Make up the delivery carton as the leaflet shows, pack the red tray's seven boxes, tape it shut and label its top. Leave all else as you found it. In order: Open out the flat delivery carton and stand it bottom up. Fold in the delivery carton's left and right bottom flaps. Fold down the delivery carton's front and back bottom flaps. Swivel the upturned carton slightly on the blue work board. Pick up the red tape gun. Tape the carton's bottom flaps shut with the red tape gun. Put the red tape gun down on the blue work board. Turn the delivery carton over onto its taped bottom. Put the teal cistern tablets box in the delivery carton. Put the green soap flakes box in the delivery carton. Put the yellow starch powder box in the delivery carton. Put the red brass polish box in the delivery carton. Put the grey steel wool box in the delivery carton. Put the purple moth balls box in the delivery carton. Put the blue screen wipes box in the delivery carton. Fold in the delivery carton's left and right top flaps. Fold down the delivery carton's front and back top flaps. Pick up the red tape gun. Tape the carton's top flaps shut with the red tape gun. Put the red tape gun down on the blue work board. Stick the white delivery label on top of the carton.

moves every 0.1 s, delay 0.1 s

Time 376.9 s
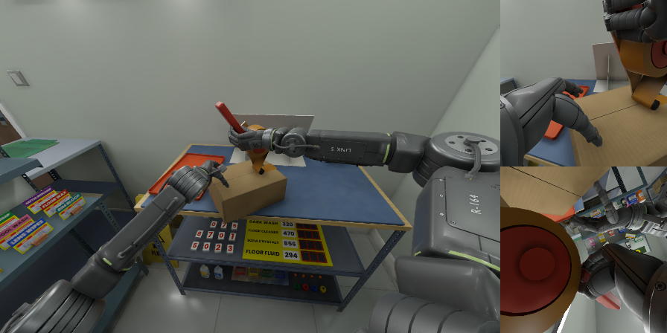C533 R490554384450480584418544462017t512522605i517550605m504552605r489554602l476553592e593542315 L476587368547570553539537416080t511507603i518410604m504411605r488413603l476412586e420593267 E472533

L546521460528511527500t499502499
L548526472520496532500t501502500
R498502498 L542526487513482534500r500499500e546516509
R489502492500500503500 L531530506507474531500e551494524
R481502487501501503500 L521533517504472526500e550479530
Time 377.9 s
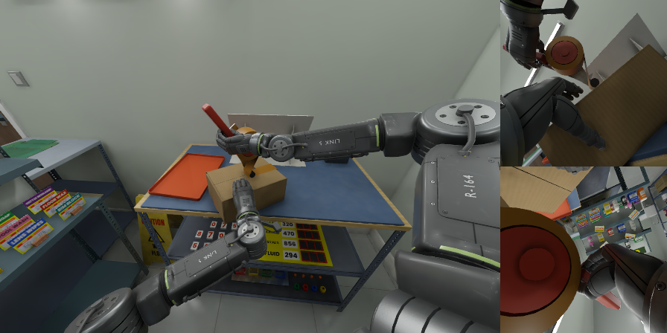C533 R479554377451477584417543464017t512522605i517550605m504552605r489554602l476552592e581527317 L496604362486564576512577437080t513511603i518410604m504411605r489410602l476412586e441599272 E472533

R474502485499500501500e480494508
R474502485e480496508
R473502484e480498509
R473501484e480500509
R473502484e480503510 L500500499
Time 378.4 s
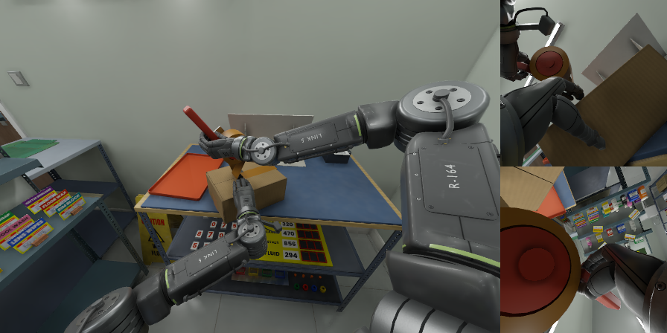C533 R468554371451477584417544464017t512522605i517550605m504552605r489554602l476552592e571523320 L496604362486564575512577437080t513511603i518410604m504411605r489410602l476412586e441599272 E472533

R474501484e480503509
R473502484e479504510
R470504483500500499500e475503510 L500503499
R467508481502500496500e470503510 L499507498e499498501
R464512480504500492500e464500507 L499508498e499498501
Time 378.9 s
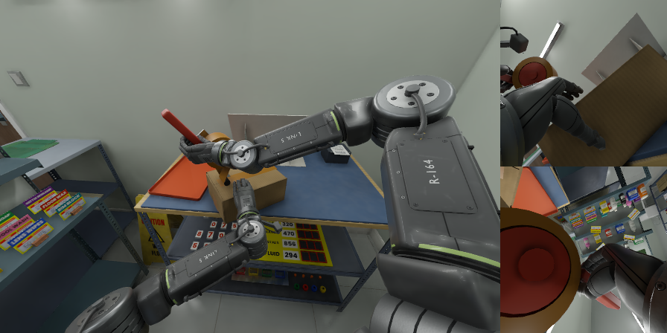C533 R456555365451477584418545465017t512522605i517550605m504552605r489554602l476553592e560521322 L497605362486564575512577437080t513511603i518410604m504411605r489410602l476412586e441599272 E472533

R464516480506500487500e460496504 L499506498
R470516483509500482500e460488497 L500502498
R477514486511500478500t513540479i500492497r500496499l502492498e462482491 L500501498
R482512489512501475500e463478485
R485511490512501476500e464479483 Li500502500
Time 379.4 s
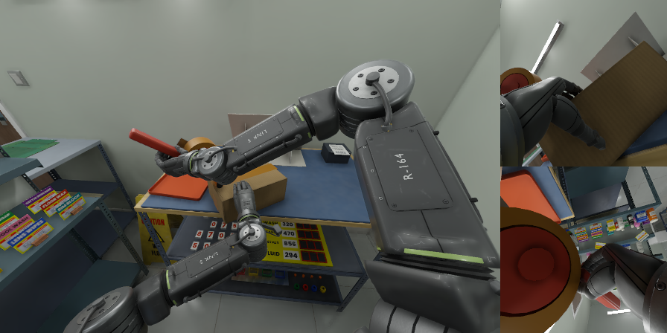C533 R443561358445480581434570473017t514522605i517551605m504552605r489553602l477552592e543513319 L497607362486564576512577437080t513511603i518410604m504409605r489410602l476412586e441598272 E472533

R490507493508501484500i500488496m499494498l501494498e474487488
R495503496503500493500 Li500502501m499503501
Rt507536480i500485495m500493497 Li500502501
R500500499 Li500503501
R500500499500500501500 Li500503501m500504500
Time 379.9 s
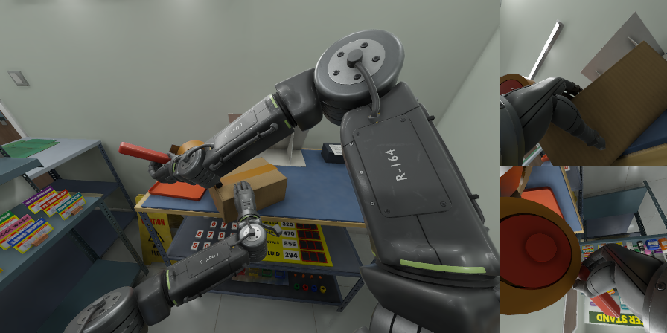C533 R440564356442483580449584481016t517524604i518553605m503553605r489552602l477550591e536509315 L497607362486564576512577437080t513511603i518410604m503409605r489410602l476412586e442598272 E472533

Rt506536480m500493498
R500500499
Li500503501m500504501
Rt505536481i498485495
R501500499
Li500504501
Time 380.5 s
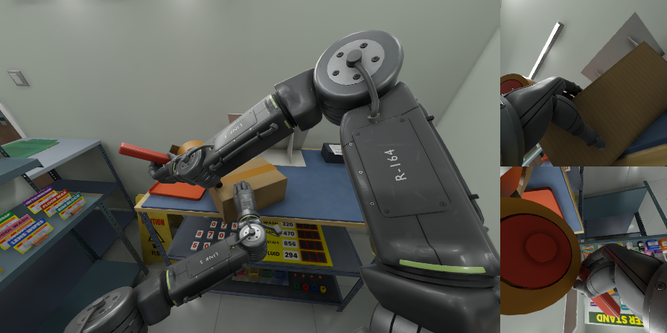C533 R440564356442483580449584482016t516524604i517553605m503553605r489553602l477550591e537509315 L497607362486564576512577437080t513511603i518410604m503409605r489410602l476412586e441598272 E472533

Lm500505501
R500500499 Li500505501
Rt505536481r501496499l502495498 Li500506501
Li500507502
Li500509503
Li500509503
Li500511503
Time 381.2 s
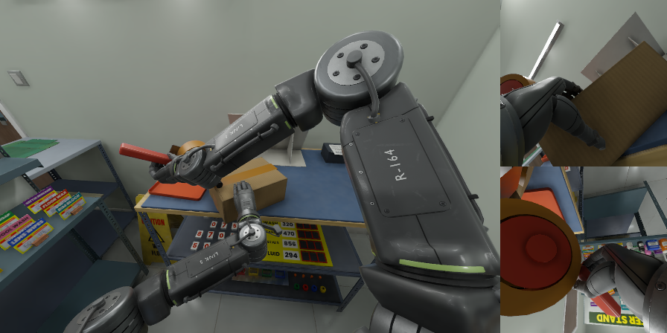C533 R440564356442483580449584482016t515524604i517553605m503553605r490553602l477550591e537510316 L497607362486564576512577437080t513511603i518412604m503410605r489410602l476412586e442598272 E472533

Rt504536481l502496499
Li500512502
hold
Li500512503
hold
hold
